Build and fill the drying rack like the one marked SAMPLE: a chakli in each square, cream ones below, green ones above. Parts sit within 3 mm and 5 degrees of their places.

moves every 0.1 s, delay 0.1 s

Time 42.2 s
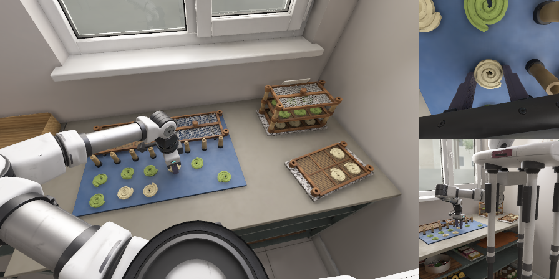C550 R466660349500600500464500593044e412568282 E490550

R526489501499495500500
R540492502499494500500
R549493503500493500500
R553495503500492500500
R553497503500492500500
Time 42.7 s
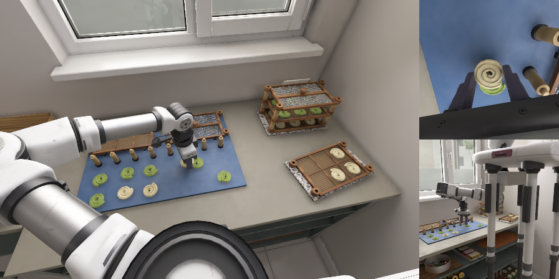C550 R481653349500600500456500590044e417566292 E490550

R554499502500492500500
R554499502500492500500
R553498503500492500500
R553498503500492500500
R553498503500492500500
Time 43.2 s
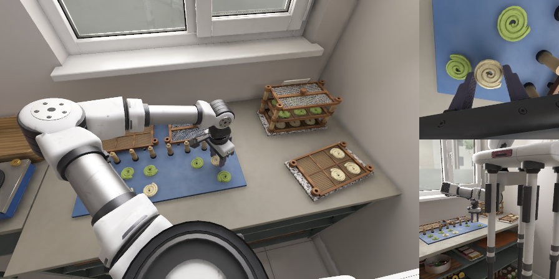C550 R510652351500600500443500582044e432567313 E490550

R553498503500492500500
R553498503500493500500
R554498503500493499500
R554498503501492499500
R553498503501492500500e544508521
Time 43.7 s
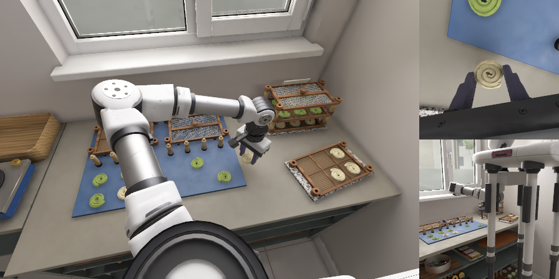C550 R539651352500600500431500573044e454569330 E490550

R553498503500492500500e548509519
R553498503500492500500
R553498503500492500500
R553499503501492500500
R553499503501492499500
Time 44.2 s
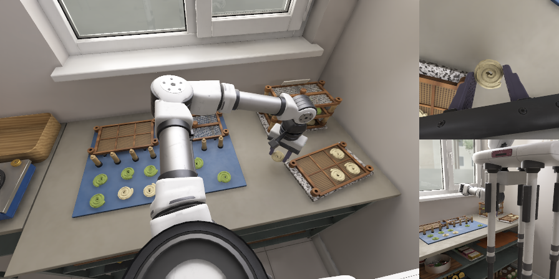C550 R568651353499600499421500561044e480573339 E490550

R553500503500492499500
R553500503500493500500
R553500503501493500500
R551501503501492500500
R546503503500493499500
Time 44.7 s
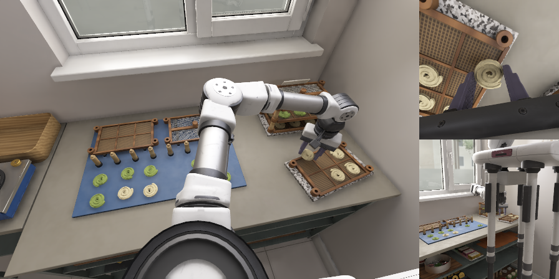C550 R596651354499600500413500549044e508576340 E490550

R534505502500494499500
R522505501501496499500
R510503501501498500500
hold
hold
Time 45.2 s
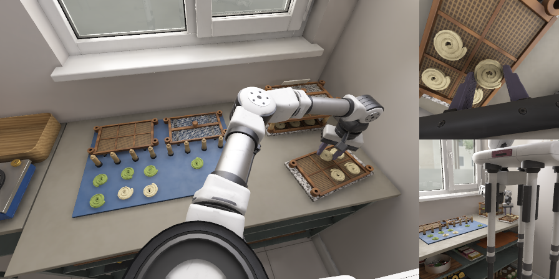C550 R612652354500600500409500541044e524579337 E490550

hold
R501508500
R501516500
R500517499
R500513500
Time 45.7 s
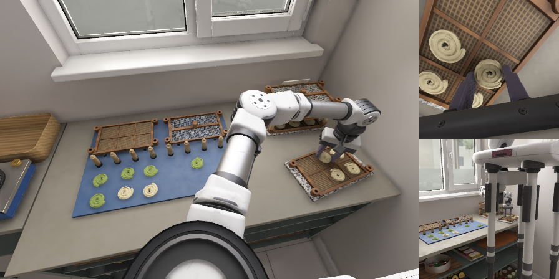C550 R612657354500600500409500541044e525581336 E490550

R500507500
hold
hold
R500500500500500500505
hold
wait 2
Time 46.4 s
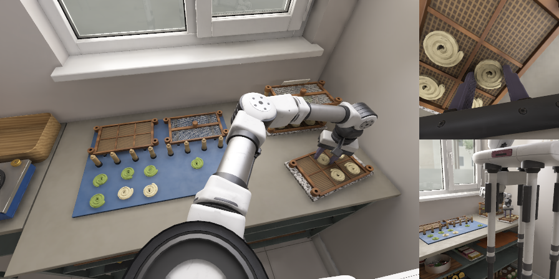C550 R613659354500600500409500541044e525582336 E490550

hold
hold
R499491500
R496483500
R485484498
R471490494
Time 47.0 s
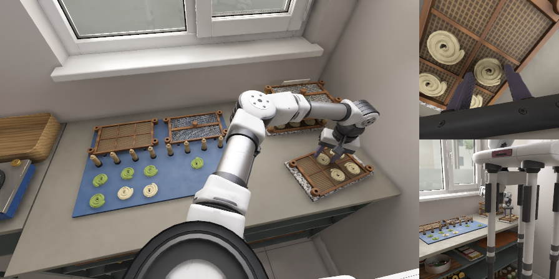C550 R612656354500600500409500541049e524580337 E490550

R457493492
R449494491500500500509
R445496489
R444499489
R443500489
